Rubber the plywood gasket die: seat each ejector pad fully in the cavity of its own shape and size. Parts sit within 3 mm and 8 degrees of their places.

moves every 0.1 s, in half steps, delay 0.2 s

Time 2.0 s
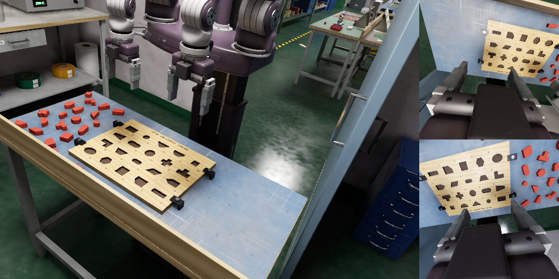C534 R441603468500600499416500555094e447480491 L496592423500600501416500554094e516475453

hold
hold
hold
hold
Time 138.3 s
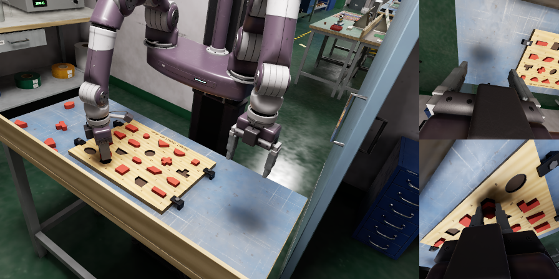C534 R431660444505600507454496589029e438541470 L538615396500600500416500554094e539502438

hold
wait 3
R500508500
R502516499
R500514500
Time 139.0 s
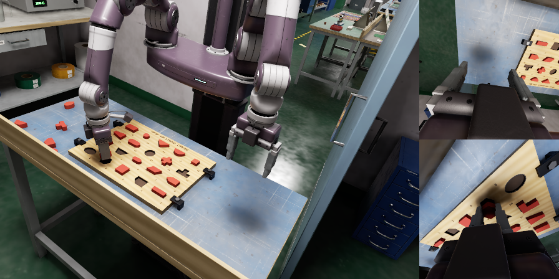C534 R431660444505600507454496589029e438540470 L538615396500600500416500554094e539502438

R500508500
R497504499
R497502499
R497502502
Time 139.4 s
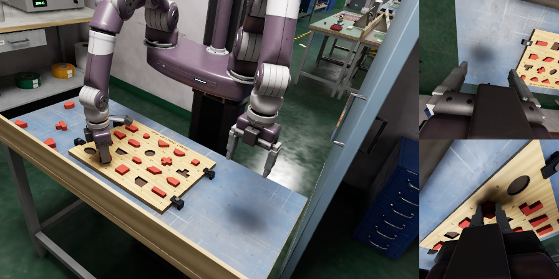C534 R431663444505600508454496589029e437543469 L538615396500600500416500554094e539502438

R499506503
R499510503491500505500
R500512504484500512500
R500506504
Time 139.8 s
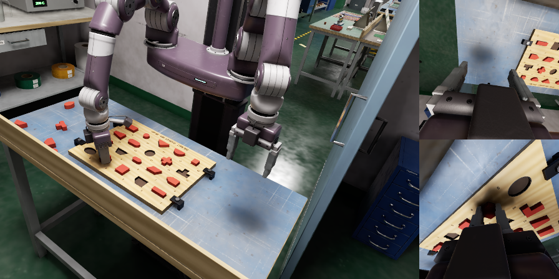C534 R431664443505600507454496589029e437544469 L538615396500600500416500554094e539502438

R500502504497500502500
hold
hold
R499500503500500500513
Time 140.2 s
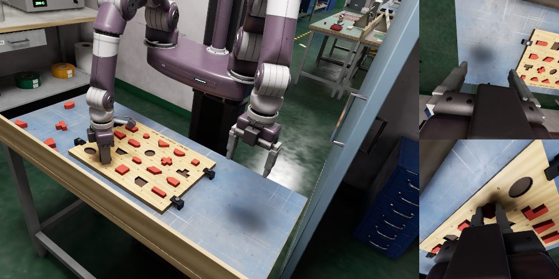C534 R431665444500600500454500589029e439543469 L538615396500600500416500554094e539502438

R499496503
R499480503
R498464504
R488466507500498500500
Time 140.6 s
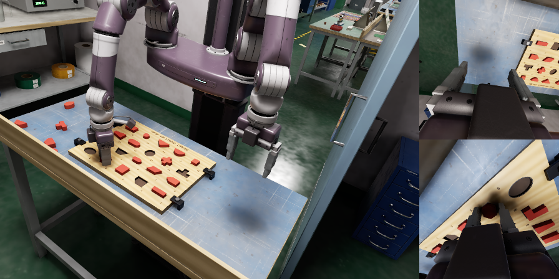C534 R431665444500600500454500589042e439543469 L538615396500600500416500554094e539502438

R474476511500496500504
R452486518500494500500
R434492522500492500503
R415496529500490500500
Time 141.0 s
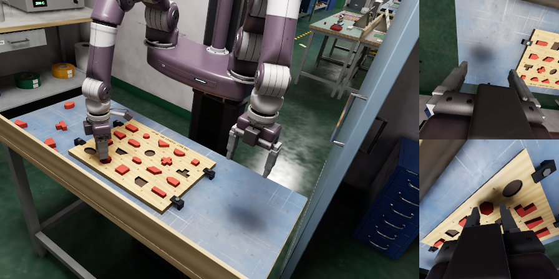C534 R427659445500600500452500588046e437538471 L538615396500600500416500554094e539502438

R401498533500488500500
R396498536500488500500
R394498535501488502505
R394500535501488502500
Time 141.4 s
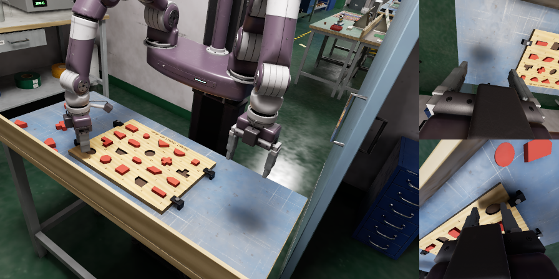C534 R409658451501600500446501584049e426538476 L538615396500600500416500554094e539502438

R396500534499488503500
R408504531498490501500
R425506527500492500500
R449510517501494502500
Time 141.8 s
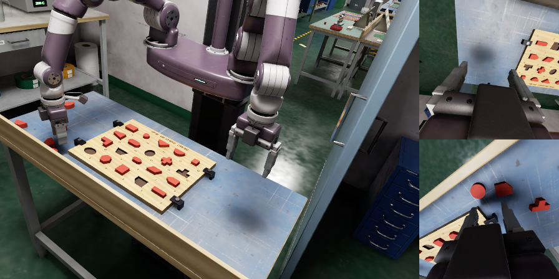C534 R387658458500600500439500579054e413541484 L538615396500600500416500554094e539502438

R471510511501496502500
R487506506
hold
hold
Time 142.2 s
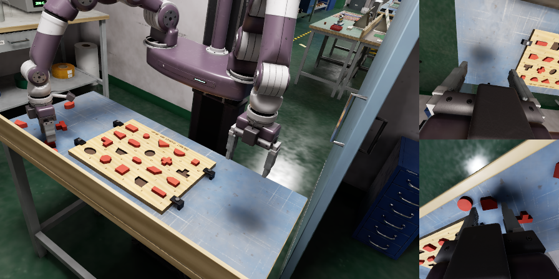C534 R377660461501600500436500577054e406545487 L538615396500600500416500554094e539502438

hold
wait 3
R503498501
hold
hold
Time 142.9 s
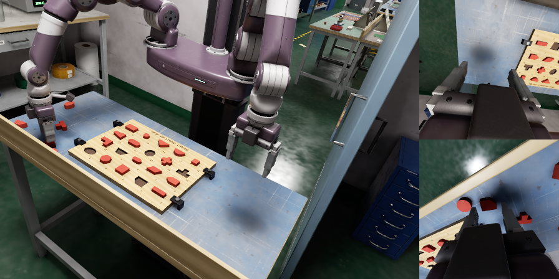C534 R377660461500600500436500577054e406546488 L538615396500600500416500554094e539502438

hold
R503512501
R504526502
R504532502
R501528502498500501493
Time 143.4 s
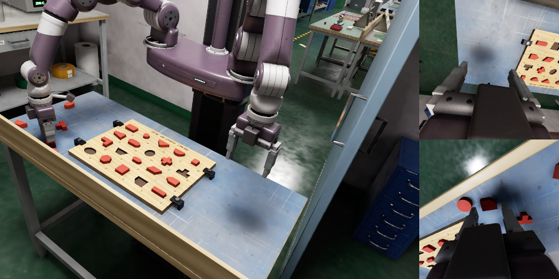C534 R378661461500600500436500577054e406546487 L538615396500600500416500554094e539502438

R501518502
R501508502500500500460
R500500500500500500460
R500500500500500500490
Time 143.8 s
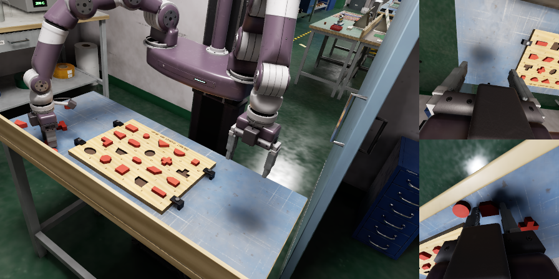C534 R378667461500600500436500577047e405551487 L538615396500600500416500554094e539502438

R500500500500500500490
R501496502498500501490
R501480502498500501490
R503460501
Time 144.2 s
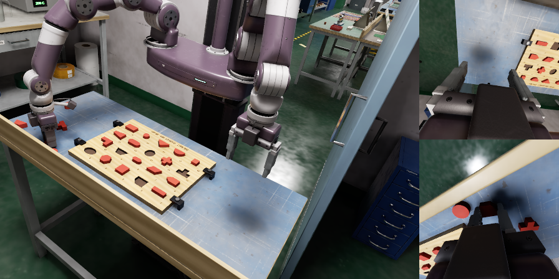C534 R378668461500600500436500577036e405552486 L538615396500600500416500554094e539502438

R514452496500498500500
R529458489502496499500
R553472479502494499500
R579482468500492500500
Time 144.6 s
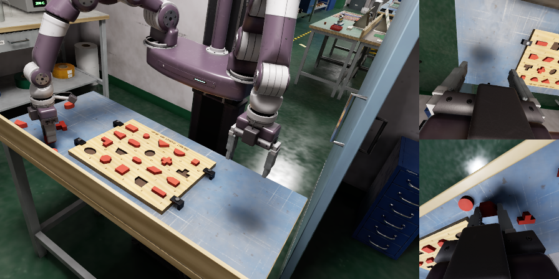C534 R380660460500600499435500576036e407545487 L538615396500600500416500554094e539502438

R600490457500490500500
R613492451499488498500
R620496451499488498500
R622498450499488498500
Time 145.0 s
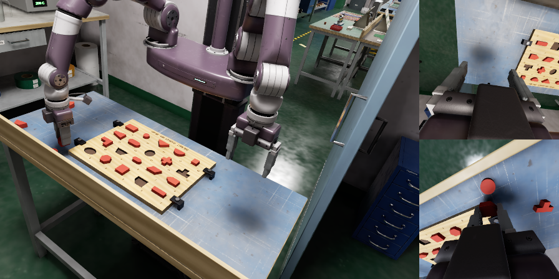C534 R397657452499600500431499572036e416540481 L538615396500600500416500554094e539502438

R621500449499488498500
R621500449499488498500
R621500449499488498500
R621500449501488497500
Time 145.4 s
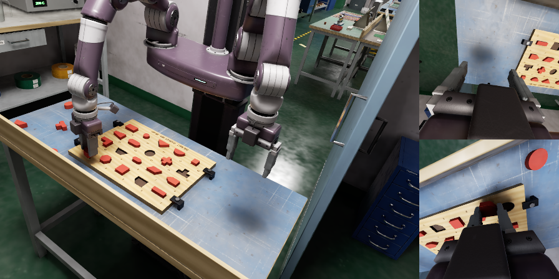C534 R422657441499600500425499566036e432538473 L538615396500600500416500554094e539502438

R621500449501490497500
R618500451499490498500
R603504457503490498500
R585508466510490496500
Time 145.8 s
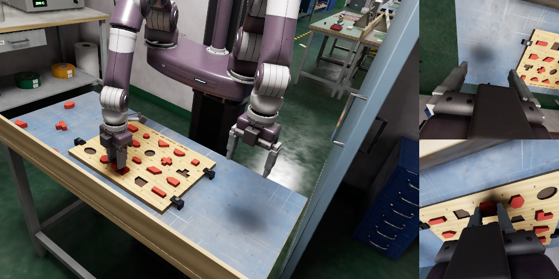C534 R448657430500600501420499560036e450540467 L538615396500600500416500554094e539502438

R557510479512492497500
R534510491511496498500
R515506498
R504502500502500499500
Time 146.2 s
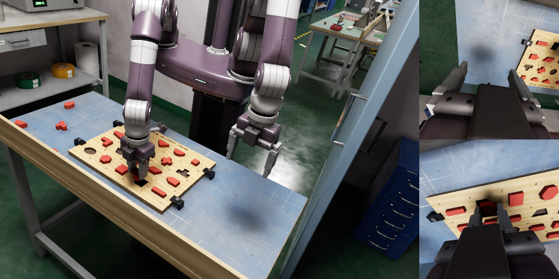C534 R464659424500600508416496554036e462546463 L538615396500600500416500554094e539502438

hold
hold
hold
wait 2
R497498502
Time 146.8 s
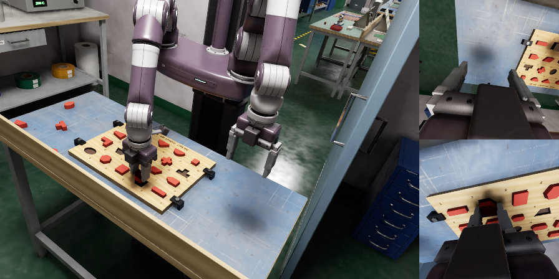C534 R465660423501600510416496554036e463549462 L538615396500600500416500554094e539502438

hold
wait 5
R503506505
R504516507
R503516505
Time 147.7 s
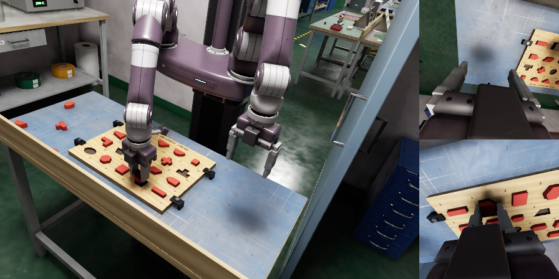C534 R464660423501600509416496554036e463549462 L538615396500600500416500554094e539502438

R500510504
R500504500
R499502498
R499502498
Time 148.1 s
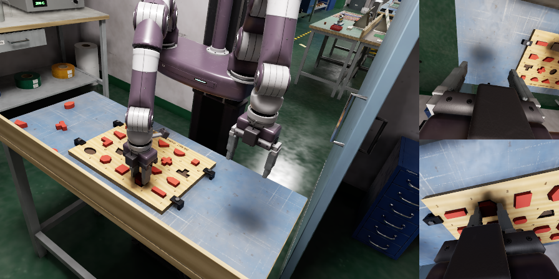C534 R465663424501600510416495554036e463551462 L538615396500600500416500554094e539502438

R498506501497500499500
R498510504488500500500
R499512506480500503500
hold
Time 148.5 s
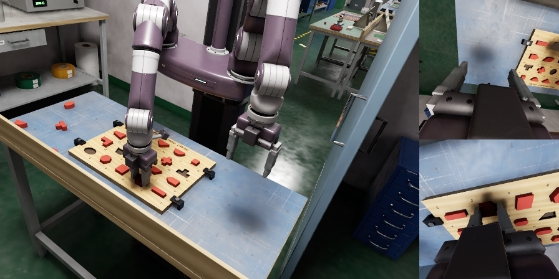C534 R465664423501600508416496554036e463552462 L538615396500600500416500554094e539502438

R500502504496500500500
hold
hold
R499500503500500500513
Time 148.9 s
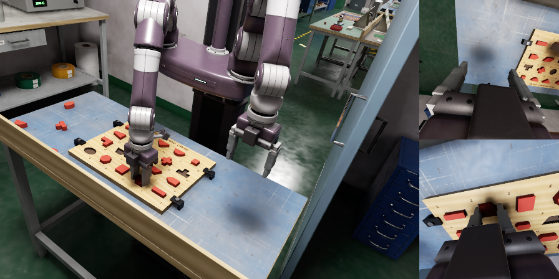C534 R465665424500600500416500554036e463550463 L538615396500600500416500554094e539502438

R499494503
R499478503
R498464504
R485464507
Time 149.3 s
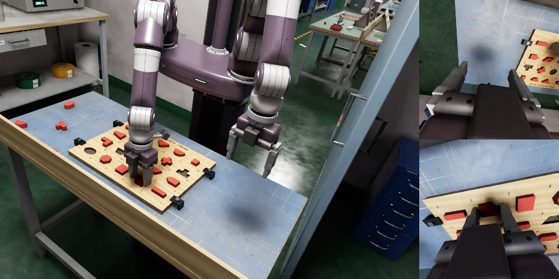C534 R465664424500600500416500554049e463550463 L538615396500600500416500554094e539502438

R470474512500502500500
R442486520500504500500
R416492528502506499500
R393494533500508500500
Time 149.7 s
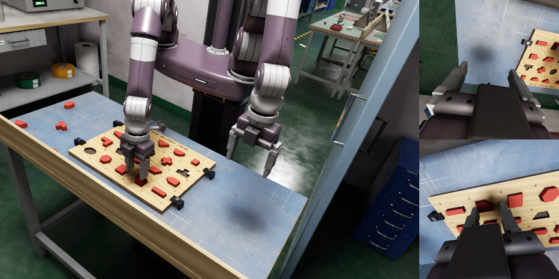C534 R461658425500600499416500555049e461544464 L538615396500600500416500554094e539502438

R378496538500510500500
R372498540501510502500
R370500541501508502500
R370498541501508502500
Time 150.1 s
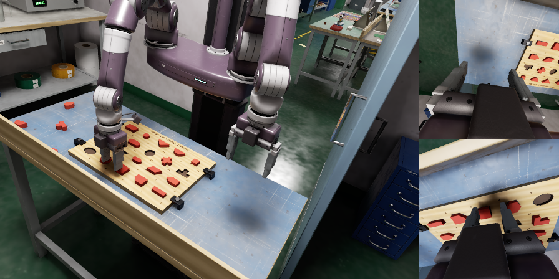C534 R437658432501600500420501560049e447541467 L538615396500600500416500554094e539502438

R369498539501508502500
R369500539501508502500
R372502540500508500500
R386504536498508501500
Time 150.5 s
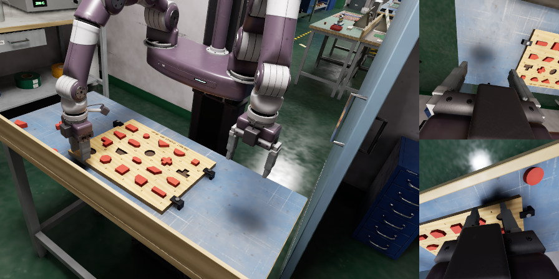C534 R410658439501600500424500565049e429541472 L538615396500600500416500554094e539502438

R407508529499508503500
R437510520
R462510512501502502500
R483506506
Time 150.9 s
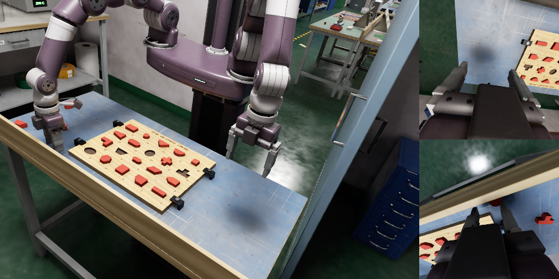C534 R388659446501600500428501569049e415546479 L538615396500600500416500554094e539502438

hold
hold
hold
hold
hold
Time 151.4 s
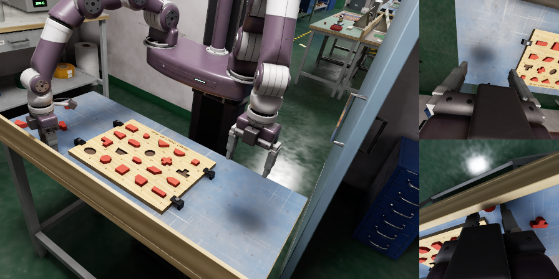C534 R385660447500600500428500569049e412548480 L538615396500600500416500554094e539502438

hold
R503498501
hold
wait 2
R501512502
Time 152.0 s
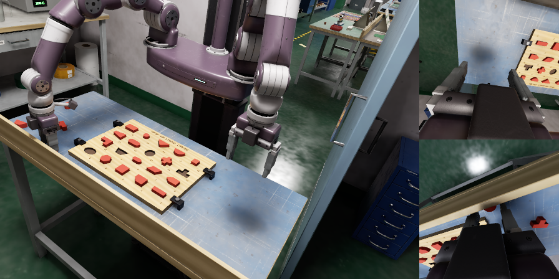C534 R385660447500600500428500569049e412548480 L538615396500600500416500554094e539502438

R502526503
R502532503
R501528502498502501494
R501520502
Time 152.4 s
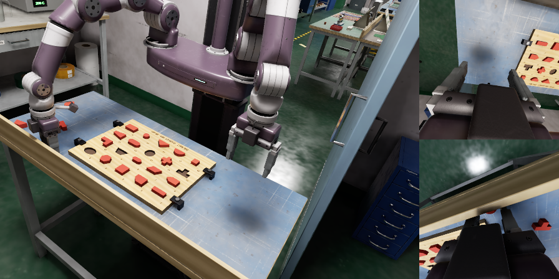C534 R385664447500600500428500569049e412551480 L538615396500600500416500554094e539502438

R501508502500500500460
R501502502500500500460
R501500502500500500490
R501500502500500500490
